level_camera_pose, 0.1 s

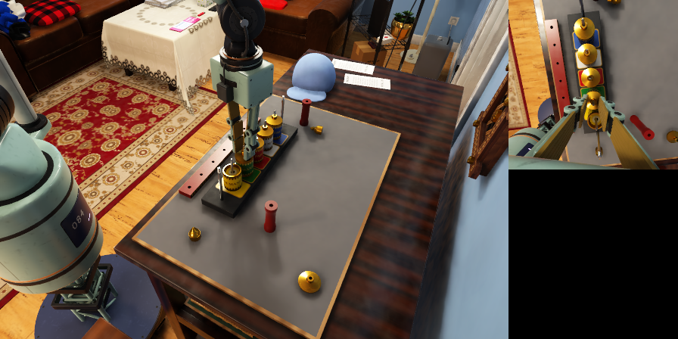R -24 578 657, 0 100 0, 72 0 -70, 28. Camera 707, 0 71 70, 100 0 0
R494645414500600500572500430028

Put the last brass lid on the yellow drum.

R494644414
